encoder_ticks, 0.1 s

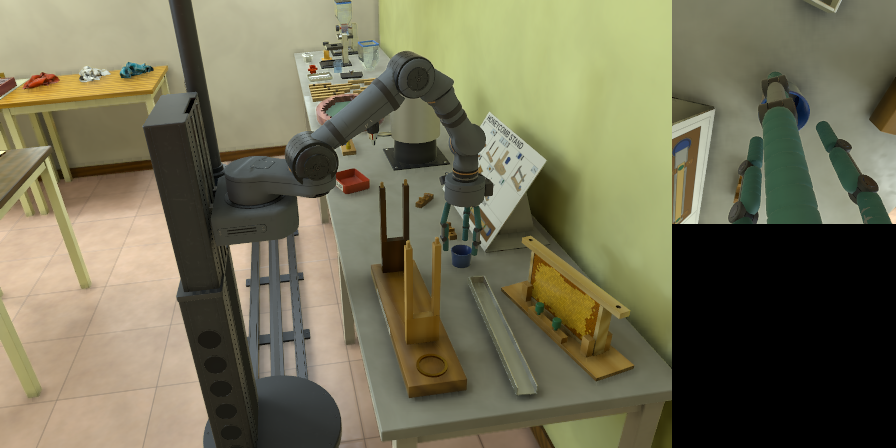R joints 25 -35 50 100 -9 35 30, 587 3 61, 0 0 -100, -49 -87 0, 72. Torso joints 783. Base. Camera 169 -1244 865, 6 87 -49, 99 -10 -7
2335,1645,2615,3181,1945,2452,2391,72,783,0,0,2048

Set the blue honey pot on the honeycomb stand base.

2335,1644,2643,3179,1954,2421,2400,72,783,0,0,2048
